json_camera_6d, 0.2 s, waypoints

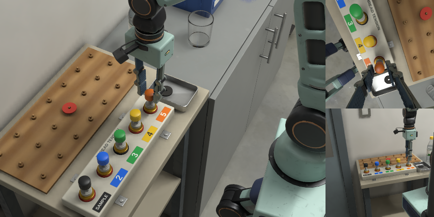R -32 -44 1178, -2 65 76, -83 -44 35, 35. Camera 961, 1 -65 -76
{"arm": {"position": [-0.032, -0.044, 1.178], "rotation": [-0.561, 0.624, -0.544, -0.828, -0.437, 0.353], "gripper": 0.035}}

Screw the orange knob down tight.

{"arm": {"position": [-0.032, -0.044, 1.178], "rotation": [-0.110, 0.754, -0.648, -0.994, -0.091, 0.063], "gripper": 0.035}}
